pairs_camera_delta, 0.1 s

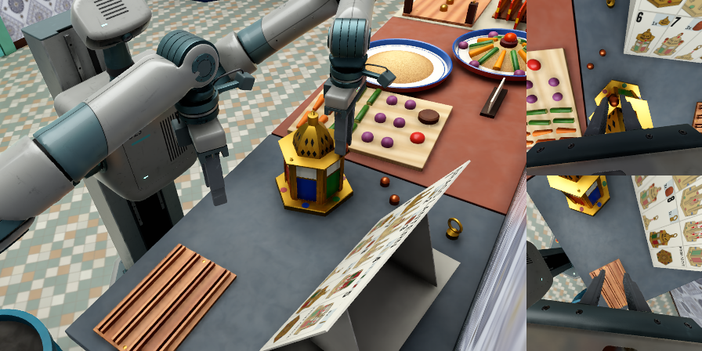R -87 24 810, 8 74 67, 35 61 -71, 42. L 183 -71 1017, 8 74 67, -46 62 -63, 28. Base. Camera 794, -8 -74 -67

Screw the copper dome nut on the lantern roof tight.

R: position x=+0 y=+0 z=+0 | L: position x=+0 y=+0 z=+0 rotation rx=-2.7 ry=-25.1 rz=-22.7 | base forward=+0 left=+0 turn_left=+0.0
